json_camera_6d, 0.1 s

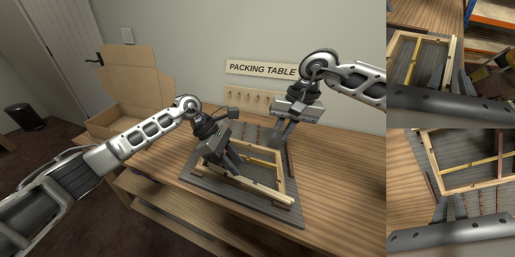R 281 20 419, 0 79 61, -91 -26 33, 16. L 123 103 362, 65 75 13, -48 54 -69, 34. Base. Camera 412, 0 -79 -61
{"right": {"position": [0.281, 0.020, 0.419], "rotation": [-0.415, 0.558, -0.718, -0.910, -0.257, 0.326], "gripper": 0.016}, "left": {"position": [0.123, 0.103, 0.362], "rotation": [0.586, -0.389, -0.711, -0.482, 0.538, -0.692], "gripper": 0.034}, "base": [0.000, 0.000, 0.000]}

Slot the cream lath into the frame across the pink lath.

{"right": {"position": [0.281, 0.020, 0.419], "rotation": [-0.415, 0.558, -0.718, -0.910, -0.257, 0.326], "gripper": 0.015}, "left": {"position": [0.125, 0.107, 0.364], "rotation": [0.593, -0.394, -0.702, -0.482, 0.525, -0.701], "gripper": 0.034}, "base": [0.000, 0.000, 0.000]}
